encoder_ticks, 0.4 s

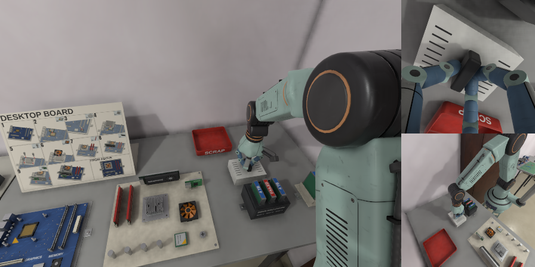R joints 12 19 104 3 46 -101, 445 -101 61, 0 0 -100, 7 100 0, 11, tips 0 -19 146, 6 9 142, -6 9 142. Torso joints 176. Base. Camera 59 189 633, 72 -19 -67, -25 -97 0
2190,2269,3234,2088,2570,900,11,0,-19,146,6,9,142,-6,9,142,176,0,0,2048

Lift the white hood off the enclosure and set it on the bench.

2190,2269,3234,2088,2570,900,39,0,-31,146,23,15,145,-22,15,145,176,0,0,2048
